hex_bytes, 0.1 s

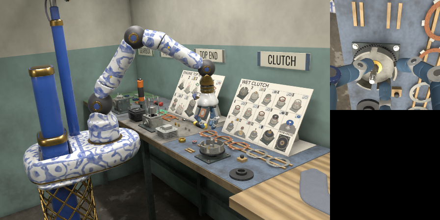R 160 448 1322, 0 100 0, 100 0 6, 36, tips 0 -26 147, 22 13 147, -22 13 147. Base. Camera 580, -2 27 96, 100 8 0

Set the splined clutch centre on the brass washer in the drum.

89E8047FB8057F2703BF9800800800800800800800800800800800800
